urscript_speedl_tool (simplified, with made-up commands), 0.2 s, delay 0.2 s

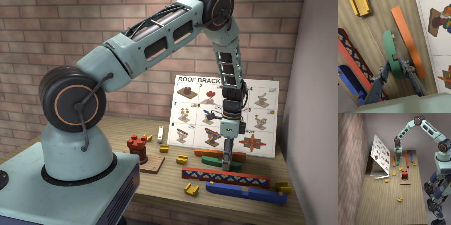R 221 501 821, -1 100 0, 36 1 93, 39. Base. Camera 524, 0 35 94, 100 0 0

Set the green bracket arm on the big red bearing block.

speedl(in_tool([0.005, 0.001, -0.024, 0.00, 0.00, 0.00]), a=5)
rq_move(173)
set_base([0.000, 0.000, 0.00])
